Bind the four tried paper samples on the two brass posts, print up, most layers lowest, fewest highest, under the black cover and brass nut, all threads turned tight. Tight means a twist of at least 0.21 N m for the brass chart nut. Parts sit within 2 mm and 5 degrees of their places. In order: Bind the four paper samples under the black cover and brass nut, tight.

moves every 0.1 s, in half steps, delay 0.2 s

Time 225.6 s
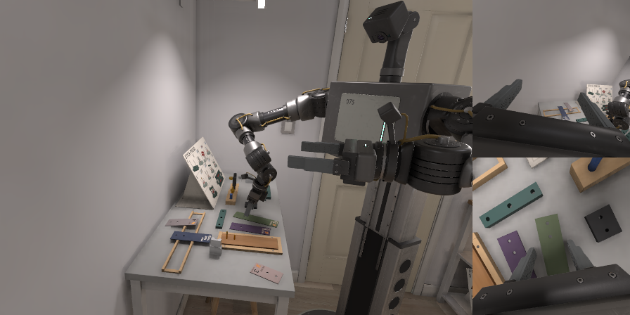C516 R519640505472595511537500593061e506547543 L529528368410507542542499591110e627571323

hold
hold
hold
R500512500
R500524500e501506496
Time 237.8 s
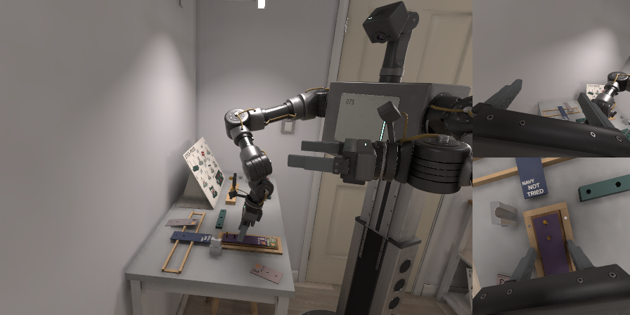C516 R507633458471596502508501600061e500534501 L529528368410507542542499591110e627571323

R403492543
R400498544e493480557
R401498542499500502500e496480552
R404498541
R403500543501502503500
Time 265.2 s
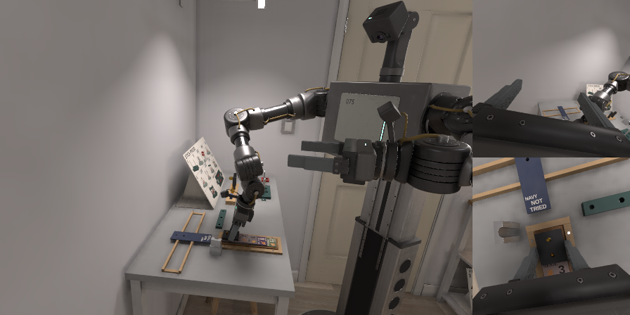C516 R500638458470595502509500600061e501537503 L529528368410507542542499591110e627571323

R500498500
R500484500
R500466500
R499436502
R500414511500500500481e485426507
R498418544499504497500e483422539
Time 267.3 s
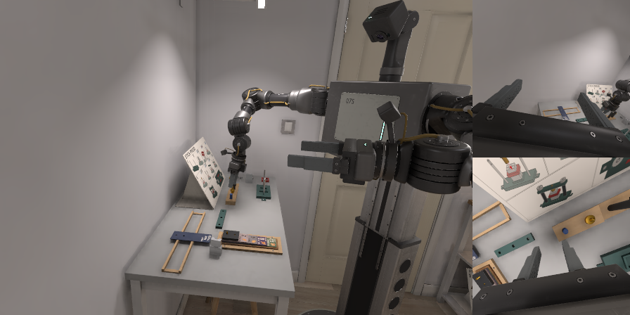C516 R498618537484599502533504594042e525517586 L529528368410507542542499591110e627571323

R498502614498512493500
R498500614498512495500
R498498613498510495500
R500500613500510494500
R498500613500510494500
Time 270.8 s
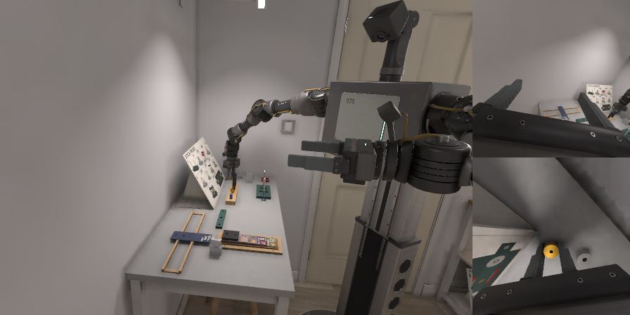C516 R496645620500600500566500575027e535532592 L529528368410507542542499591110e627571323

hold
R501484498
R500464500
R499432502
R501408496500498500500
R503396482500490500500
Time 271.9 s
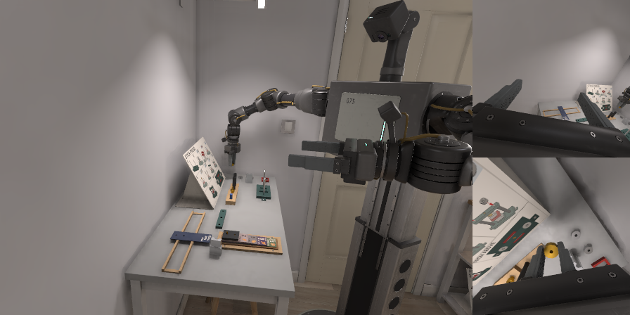C516 R496618611499600500549500587026e549517602 L529528368410507542542499591110e627571323

R499496434500460500500
R499498434498460499500
R500498436498460499500
R499500434500460500500
R499500434500460500500
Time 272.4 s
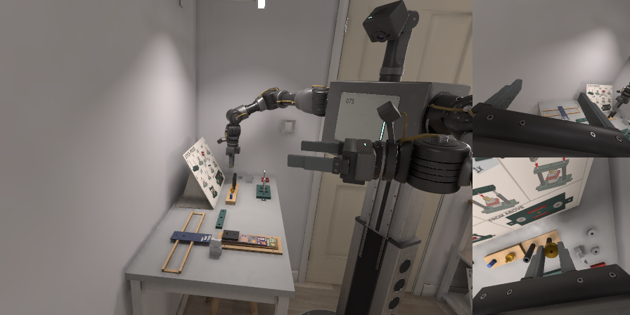C516 R496617594500600500515500599026e548516602 L529528368410507542542499591110e627571323

R499500435500458500500
R499500435498458499500
R499500434498460499500
R501500434500460500500
R500500436500460500500
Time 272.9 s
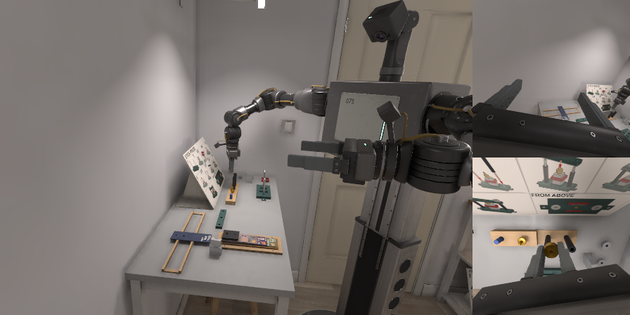C516 R496617577500600500478500598026e544517600 L529528368410507542542499591110e627571323

R499498435500460500500
R499498435500460500500e465498478
R499498434500460500500e465496478
R499500435498460499500e461500473
R499500435498460499500
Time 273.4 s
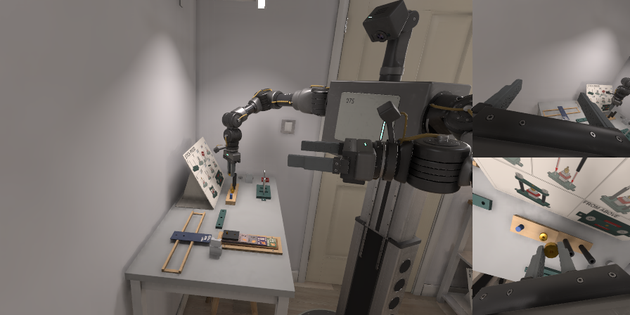C516 R496617560500600500445500583026e536517595 L529528368410507542542499591110e627571323

R499498434500460500500
R501500434500460500500
R500500436500458500500
R500500436500458500500
R499500435500460500500
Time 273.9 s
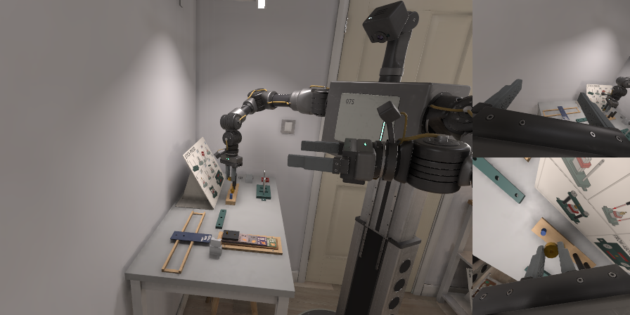C516 R496617543500600500419500558026e526518587 L529528368410507542542499591110e627571323

R499500435500460500500
R499498434498460499500
R499498434498460499500e459496450
R499498435500460500500
R499498435500460500500
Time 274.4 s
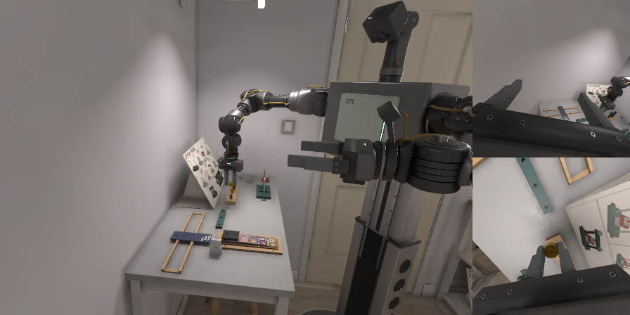C516 R496617526500600500403500525026e516519576 L529528368410507542542499591110e627571323

R501500434500460500500
R500500436500460500500
R499500435500458500500
R499498435500460500500
R499500435500460500500
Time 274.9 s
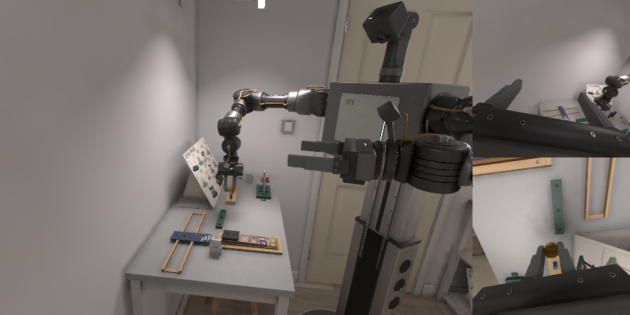C516 R496617510500600500401500488026e507519562 L529528368410507542542499591110e627571323

R499500435500460500500
R499500435500460500500
R500498436500460500500
R500498436498460499500
R500498436498460499500
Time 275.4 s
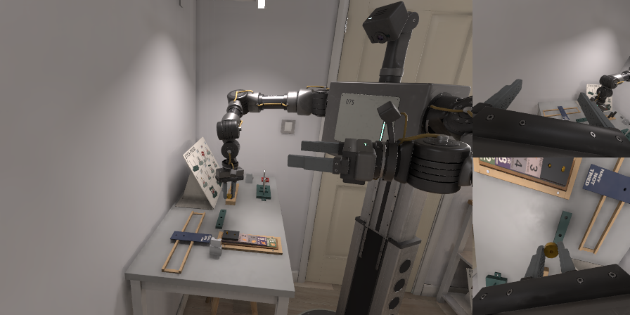C516 R496617493500600500411500454026e501520546 L529528368410507542542499591110e627571323

R499500435500460500500e484494434
R499500434499458502500e485492430
R499498434499460502500
R500500436500460500500
R499504435500460500500
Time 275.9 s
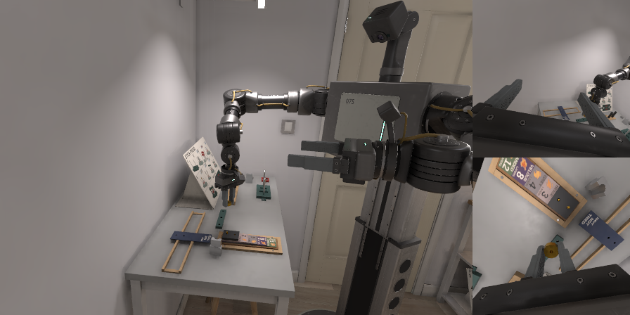C516 R496617476500600500434500425026e497519529 L529529368410507542542499591110e627571323

R499510435500460500500
R500520438500462500500
R501546451500468500500
R500570466500478500500
R500568483
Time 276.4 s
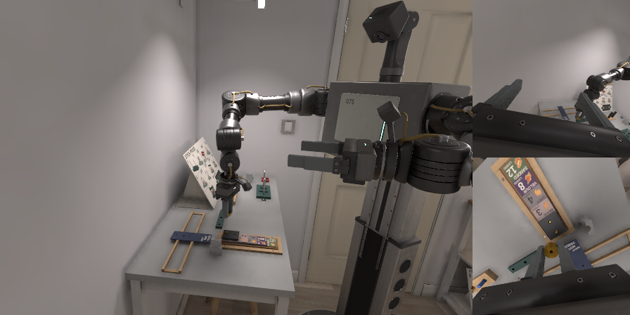C516 R496622460500600500462501407026e497522512 L529528368410507542542499591110e627571323

R500546496497496501500
R499524502
hold
hold
hold
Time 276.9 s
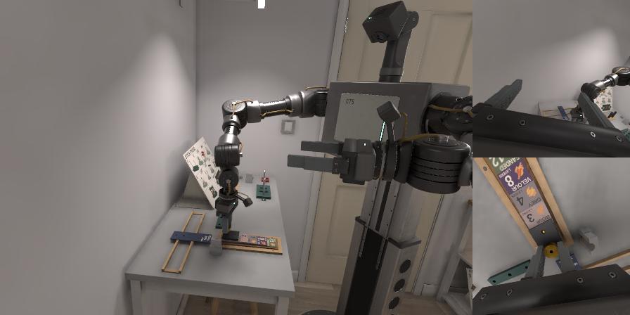C516 R496633458500600500467500405026e498529509 L529528369410507542542499591110e627571323

hold
hold
R502500501
R504504501
R504506501
R502506501
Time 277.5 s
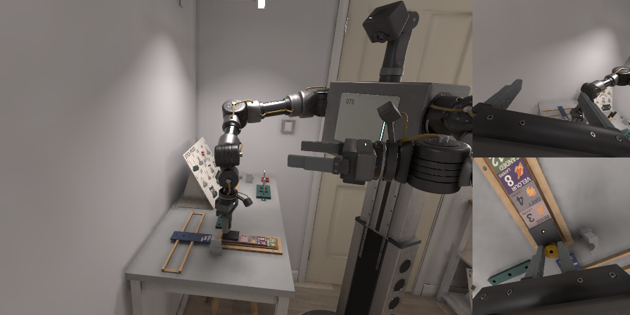C516 R496633458500600500467500405026e498529509 L529528368410507542542499591110e627571323

R500508500
R500510500
R500510500
R500508500
hold
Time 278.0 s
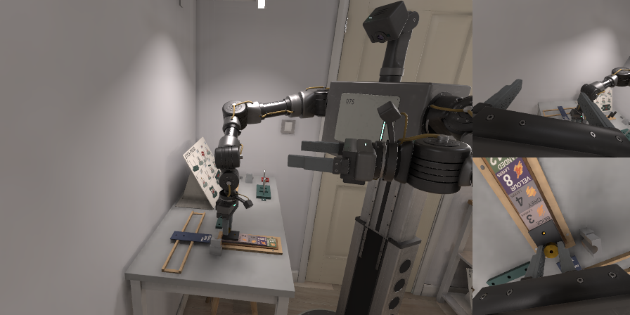C516 R496635458500600500467500405026e498531508 L529528368410507542542499591110e627571323

hold
hold
R500502500500546500500
R500502500500592500500
R500502500500616500500
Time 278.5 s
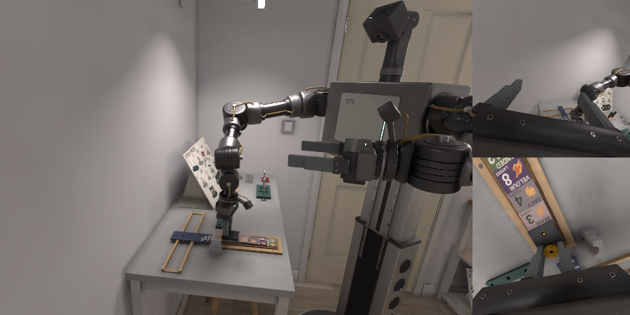C516 R496636458500600500457500410026e499532509 L529528368410507542542499591110e627571323

R500502500500618500500
R500502500500618500500
R502502501500616500500
R502502501500616500500
R502502501500616500500
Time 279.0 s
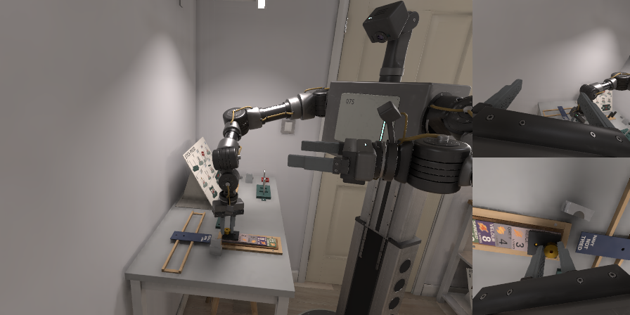C516 R496636458500600500400500490026e500539512 L529528368410507542542499591110e627571323

R500502500500618500500e506520502
R501502498500616500500e501504498
R503502499500618500500e500500500
R503502499500616500500e499498497
R500502500500616500500e501502498
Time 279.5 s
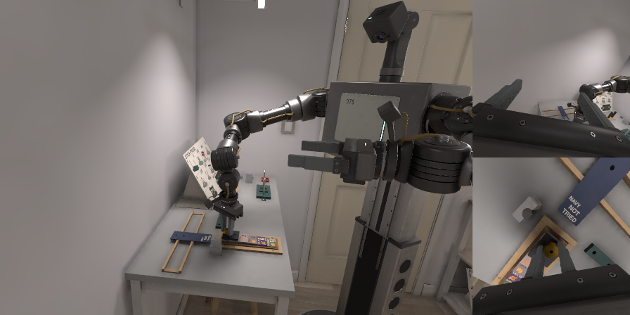C516 R496636458500600500441500581026e501542513 L529528368410507542542499591110e627571323

R501502498500616500500e501500498
R501502498500618500500
R501502498500618500500e501502498
R501502498500616500500
R501502498500614500500e499496497
